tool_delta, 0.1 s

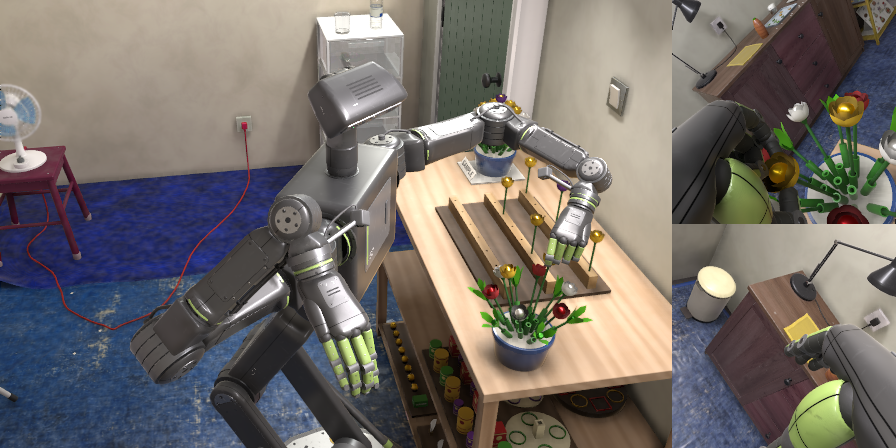R 4 715 766, -1 100 0, 57 0 -82, 96, tips 15 -12 123, 21 106 124, 4 106 125, -13 107 122, -28 104 102. L 457 910 1264, -22 97 -12, 44 21 87, 14, tips 17 -25 106, 18 -65 107, 6 -43 71, -10 -40 64, -21 -39 58. Base. Camera 1149, -1 53 85, 100 2 0

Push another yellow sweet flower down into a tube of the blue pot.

R500500500t500500500 L500500512500500500499t500499500i500501500m500500499r500500498l500500499
